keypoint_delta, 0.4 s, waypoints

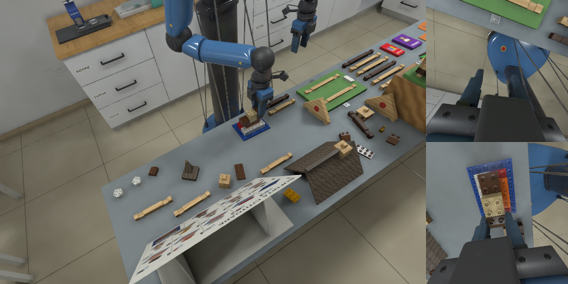R 108 662 635, -1 100 0, -46 0 89, 30. L 316 599 935, 0 100 0, -79 0 -61, 50. Base. Camera 750, -9 80 59, 99 11 0

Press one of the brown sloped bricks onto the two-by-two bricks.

R500499500507500487493500513 L500500500 B500500500
